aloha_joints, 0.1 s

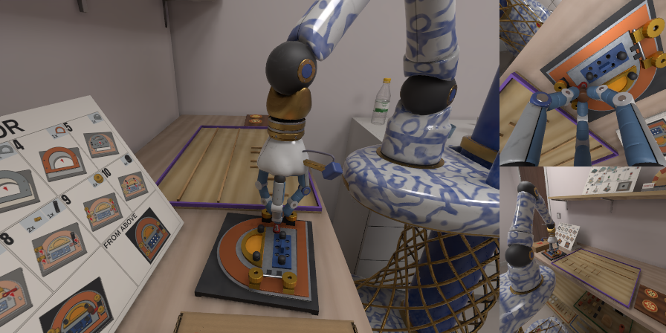R joints -41 29 -6 108 3 43 13, 418 260 66, 1 0 -100, 94 35 1, 14, tips 0 -15 146, 14 8 146, -13 7 146. Torso joints 550. Base. Camera 451 669 348, 5 -90 -42, -100 -6 1
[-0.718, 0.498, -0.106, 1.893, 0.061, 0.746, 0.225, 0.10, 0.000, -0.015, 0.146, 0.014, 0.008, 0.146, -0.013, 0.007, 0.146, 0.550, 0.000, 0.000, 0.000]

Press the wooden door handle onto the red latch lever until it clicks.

[-0.717, 0.501, -0.104, 1.893, 0.060, 0.743, 0.218, 0.00, 0.000, -0.007, 0.143, 0.003, 0.002, 0.141, -0.003, 0.002, 0.141, 0.550, 0.000, 0.000, 0.000]
